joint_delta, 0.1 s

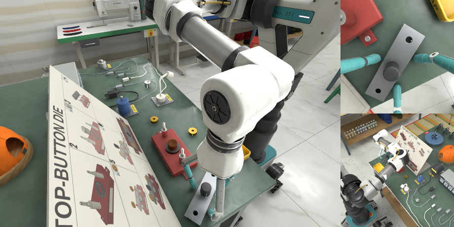R joints 106 -2 -102 91 98 -77 -25, 538 190 13, 0 0 -100, -44 90 0, 67, tips 0 -40 199, 34 20 199, -34 20 199. Torso joints 246. Base. Camera 712 308 444, -38 -65 -65, -85 52 -2

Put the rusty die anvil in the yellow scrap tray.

R510504510504509490499494t500505500i496497500m505498500 B500500500
